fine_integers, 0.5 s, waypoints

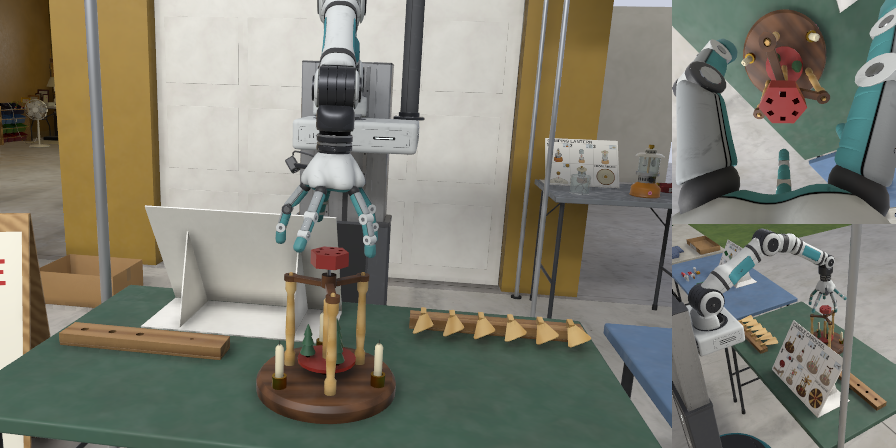R 737 87 275, 1 -1 -100, -4 100 -1, 155, tips 0 -85 147, 113 -36 129, 50 69 147, -50 69 147, -112 -37 130. Base. Camera 1734 235 529, -97 -14 -22, -15 99 3
73670,8653,27495,-697,31340,-141,15494,0,-8533,14670,11278,-3642,12923,5015,6893,14679,-5046,6944,14709,-11240,-3653,12962,0,0,0

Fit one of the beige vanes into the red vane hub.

69946,10621,29172,-660,30125,163,11959,0,-7085,14681,11324,-3648,12937,3836,5204,14680,-3868,5256,14711,-11275,-3667,12941,16,15,1
